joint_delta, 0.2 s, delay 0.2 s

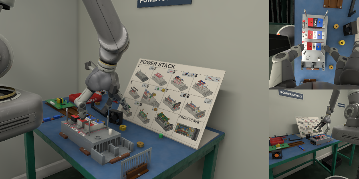R joints 26 10 -5 141 22 47 -58, 370 -74 124, 10 35 -93, 97 -25 1, 67, tips 0 -46 176, 30 124 157, 0 44 178, -30 124 157. Torso joints 747. Base. Camera -194 -564 391, 84 49 -24, 52 -85 6

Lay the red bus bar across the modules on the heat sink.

R494460495489450552531501t500500500i500500500m500500500 B500500500
